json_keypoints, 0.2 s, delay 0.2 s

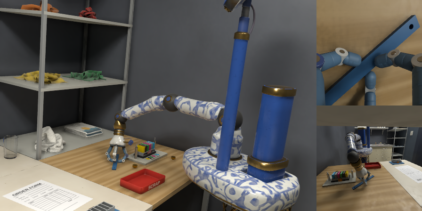R 583 263 3, -28 22 -93, 22 96 17, 24, tips 0 -22 131, 15 9 131, -17 12 131. Base. Camera -920 1199 687, 77 -61 -19, -60 -79 10
{"arm": {"points": [616.1, 236.8, 115.2, 577.8, 242.2, -0.5, 587.4, 284.8, 6.8], "thumb": [0.0, -21.8, 131.1], "index": [15.2, 9.0, 131.0], "middle": [-17.0, 12.1, 131.3]}, "base": [0.0, 0.0, 0.000]}

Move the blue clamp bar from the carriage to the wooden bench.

{"arm": {"points": [616.2, 236.1, 115.0, 575.9, 233.5, -2.0, 589.1, 292.4, 8.1], "thumb": [0.0, -29.9, 133.1], "index": [22.2, 12.6, 132.2], "middle": [-26.8, 14.3, 133.3]}}
